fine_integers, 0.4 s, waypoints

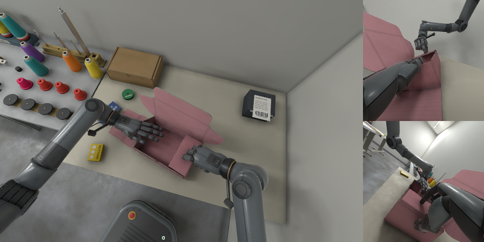R 530 -29 87, 1 38 -92, 1 92 38, 27, tips 17 14 124, 26 73 125, 6 44 75, -13 41 67. L 503 193 5, -13 -54 -83, -39 80 -46, 28, tips 57 -103 74, 33 -143 96, 6 -153 102, -22 -144 97. Base. Camera 410 -21 695, 35 16 -92, 51 -86 5
53003,-2903,8665,124,30752,6109,2747,1674,1436,12357,2589,7304,12517,560,4361,7494,-1313,4052,6684,50313,19346,469,5150,-27475,7810,2794,5653,-10348,7361,3335,-14294,9632,560,-15291,10157,-2182,-14369,9712,0,0,0

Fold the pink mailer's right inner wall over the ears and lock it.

52981,-2278,6346,135,31282,1988,1904,1677,2186,12359,2556,7106,12514,560,4361,7484,-1315,4052,6694,50340,19309,112,5120,-27437,7734,2945,5960,-10193,7393,3327,-14219,9685,560,-15323,10091,-2181,-14262,9823,-3,0,5
